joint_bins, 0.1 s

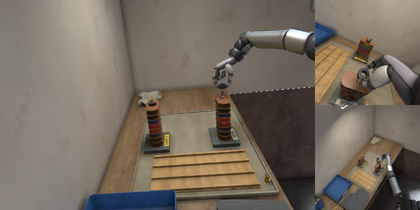R joints 144 49 -86 46 76 -76 -45, 308 -690 260, 28 30 -91, 71 -70 -1, 17, tips 12 19 104, 12 58 105, 5 38 53, -8 36 48. Torso joints 736. Base. Camera 972 131 622, -38 -84 -38, -89 45 -11

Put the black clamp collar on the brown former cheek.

127 128 130 131 128 130 125 4 128 128 128 128 128 128 128 128 128 128 128 128 128 128 128 128
